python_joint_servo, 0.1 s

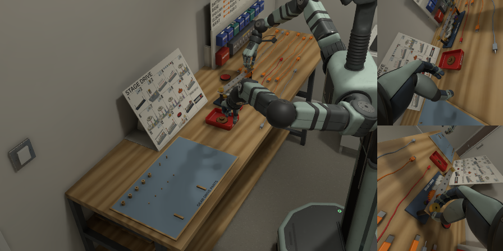R joints 154 53 -36 84 -26 -51 -89, 405 -511 102, -1 0 -100, 63 78 0, 17, tips 11 24 104, 20 54 105, 5 53 105, -8 34 48. L joints 110 24 73 100 42 -6 -71, 496 -25 139, 0 0 -100, -45 89 0, 40, tips 13 -13 105, 20 -65 105, 6 -66 106, -9 -34 55. Torso joints 743. Base. Camera 479 1378 1203, 11 -78 -62, -99 -9 -7
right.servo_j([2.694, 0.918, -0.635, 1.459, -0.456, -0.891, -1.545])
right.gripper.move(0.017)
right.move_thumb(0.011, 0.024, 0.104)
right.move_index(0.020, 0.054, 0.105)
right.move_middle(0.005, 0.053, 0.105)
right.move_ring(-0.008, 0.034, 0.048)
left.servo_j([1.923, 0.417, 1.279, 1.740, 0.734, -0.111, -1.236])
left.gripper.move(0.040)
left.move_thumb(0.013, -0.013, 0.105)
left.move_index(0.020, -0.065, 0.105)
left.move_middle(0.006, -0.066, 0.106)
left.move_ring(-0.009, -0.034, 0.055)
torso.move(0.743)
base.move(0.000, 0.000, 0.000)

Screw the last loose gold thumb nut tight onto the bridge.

right.servo_j([2.801, 0.815, -0.785, 1.701, -0.446, -0.498, -1.241])
right.gripper.move(0.002)
right.move_thumb(0.016, 0.042, 0.098)
right.move_index(0.018, 0.045, 0.102)
right.move_middle(0.005, 0.047, 0.102)
right.move_ring(-0.008, 0.035, 0.047)
left.servo_j([1.922, 0.418, 1.278, 1.738, 0.734, -0.112, -1.239])
left.gripper.move(0.041)
left.move_thumb(0.013, -0.012, 0.105)
left.move_index(0.020, -0.066, 0.105)
